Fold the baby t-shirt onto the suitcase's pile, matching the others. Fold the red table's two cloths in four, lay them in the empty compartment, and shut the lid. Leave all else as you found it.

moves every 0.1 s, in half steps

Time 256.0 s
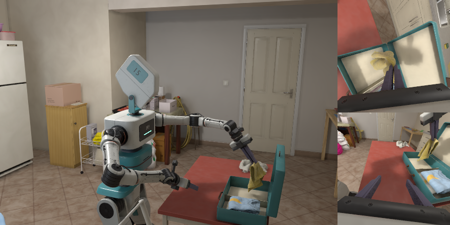C512 R530690644550553568581500441091e439633553 L630666674556580479566441454004e546618747

L480440512512522486500
L477446516514522484500
L475450517514522484500e491474543
L475448517516522483500
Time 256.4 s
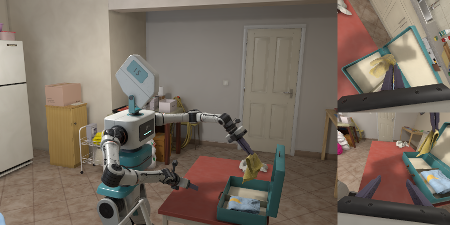C512 R530690644550553568581500441091e439633553 L625653677562575477550440438004e544613756

L475448517516522483500
L475452520517524485500
L470468535519524489500
L465488550520524490500
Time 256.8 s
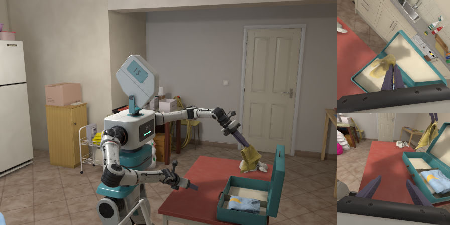C512 R530690644550553568581500441091e439633553 L619644683566571475531444423004e542610766

L462498556523524491500
L462498556524524493500
L462498556524524493500
L462498556524524493500e464492557
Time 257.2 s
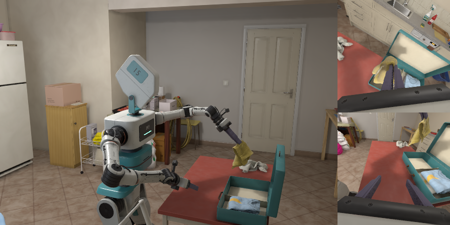C512 R530690644550553568581500441091e439633553 L610643695566570475512457411004e535610780

L462498556524524493500
L464498557522524494500
L474508561520522495500
L485516563520520495500
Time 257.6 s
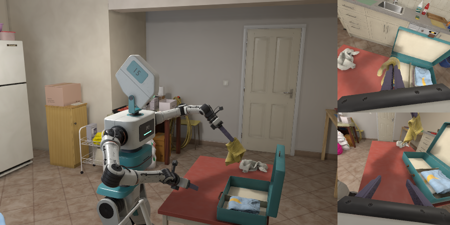C512 R530690644550553568581500441091e439633553 L603643708566571475493472404004e526610792

L489520563521520496500
L489520563520520497500
L487520564520520497500
L488520566521522496500
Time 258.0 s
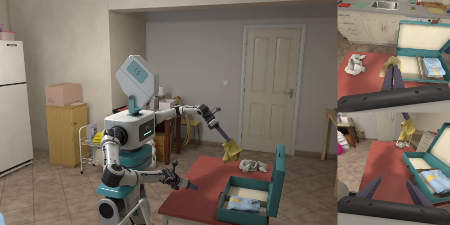C512 R530690644550553568581500441091e439633553 L600648723564573476478487403004e516612801

L488520566521522496500
L490518560520520497500
L494510536
L497502511504504500500
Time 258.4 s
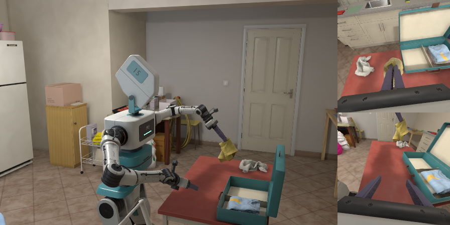C512 R530690644550553568581500441091e439633553 L598651734563574476465499406004e508614807

hold
hold
hold
hold
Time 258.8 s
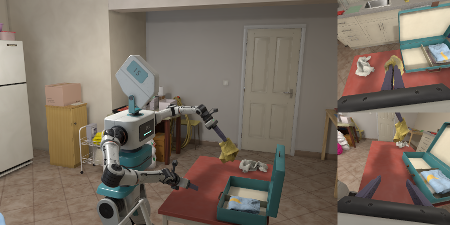C512 R530690644550553568581500441091e439633553 L598651735562575476465500406004e508614807

hold
hold
hold
hold
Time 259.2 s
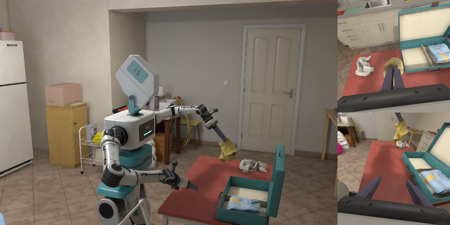C512 R530690644550553568581500441091e439633553 L598651735562575476465500406004e508614807

hold
hold
hold
hold
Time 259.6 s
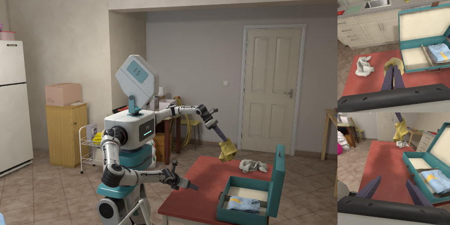C512 R530690644550553568581500441091e439633553 L598651734562575476465500406004e508614807

hold
hold
hold
hold
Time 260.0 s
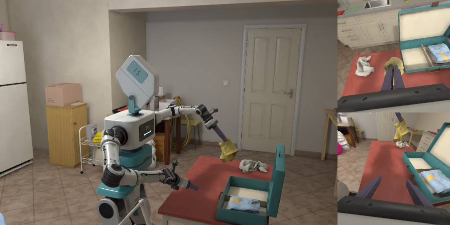C512 R530690644550553568581500441091e439633553 L598651734562575476465500406004e508614807

hold
hold
hold
hold
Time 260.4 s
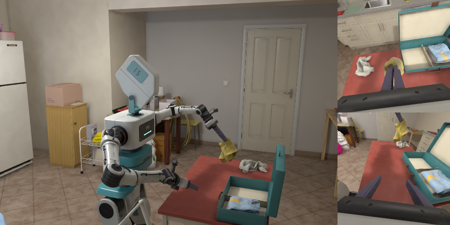C512 R530690644550553568581500441091e439633553 L598651734562575476465500406004e508614807

hold
hold
hold
hold
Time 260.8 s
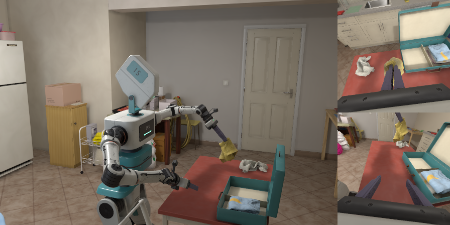C512 R530690644550553568581500441091e439633553 L598651734562575476465500406004e508614807

hold
hold
hold
hold
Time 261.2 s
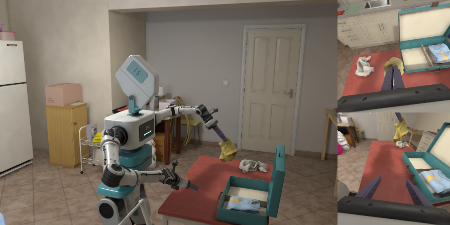C512 R530690644550553568581500441091e439633553 L598651734562575476465500406004e508614807

L530518503501500502500
L557534505503500505500
L567542506504500507500
L565540507503500505500e541496468
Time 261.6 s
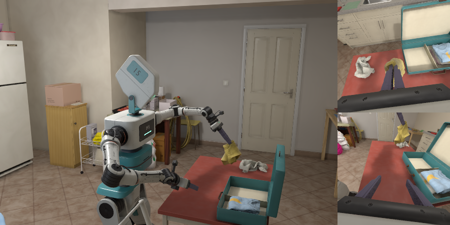C512 R530690644550553568581500441091e439633553 L608657735559577478465500406004e514614802

L565538507503500505500e541496468
L565536507503500505500e544498461
L564540505504500507500
L560540506504500507500
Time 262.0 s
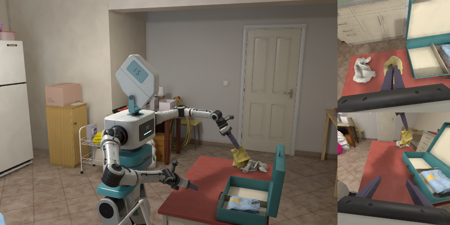C512 R530690644550553568581500441091e439633553 L621665737556580479465500406004e524614794

L531542509504500507500
L500546512502500508500
L487548513503500510500
L482550513505500511500
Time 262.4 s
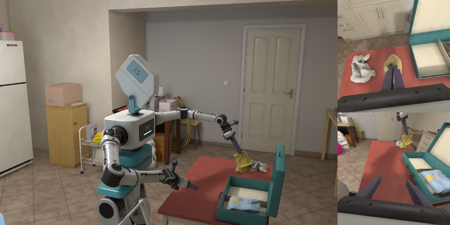C512 R530690644550553568581500441091e439633553 L625676739550585481465500406004e528616790

L471544513503500510500
L458538519505500509500
L451532523503502510500
L451532523503502510500
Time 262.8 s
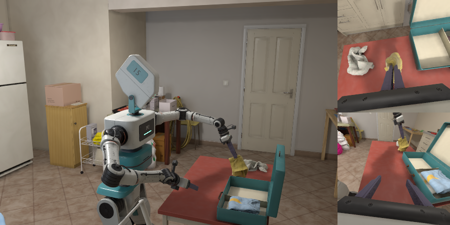C512 R530690644550553568581500441091e439633553 L617685743543589484465500406004e525618794

L452534522503500510500
L451534523503500510500
L443532525503500510500
L434530526505500511500
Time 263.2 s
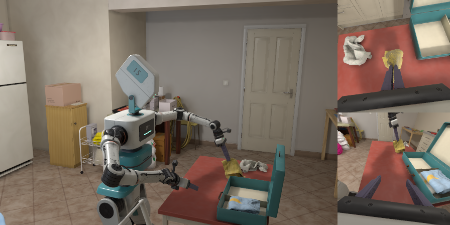C512 R530690644550553568581500441091e439633553 L606692748537592486465500406004e519618799

L430530527505500511500
L430530527505502511500
L430530527503502512500
L431530526504500514500
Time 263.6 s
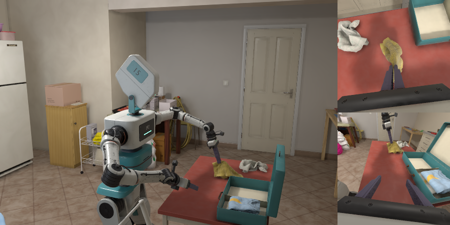C512 R530690644550553568581500441091e439633553 L590699754529595489464500407004e511618805

L435528523505500511500
L438528521503500510500
L439528523503500510500
L441526522503500510500
